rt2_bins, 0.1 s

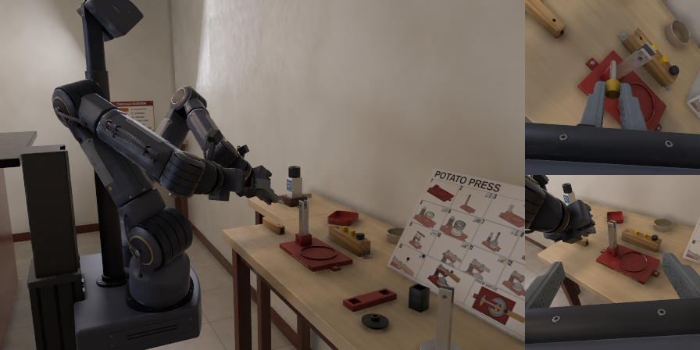R 258 -207 275, 77 58 -27, 61 -79 3, 110. L 427 9 168, 73 16 -66, 52 -76 39, 15. Base. Camera -109 -1171 500, 39 90 -20, 92 -40 -2

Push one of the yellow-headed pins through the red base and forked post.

0 128 128 128 128 128 128 0 128 128 112 144 121 114 255 128 128 128
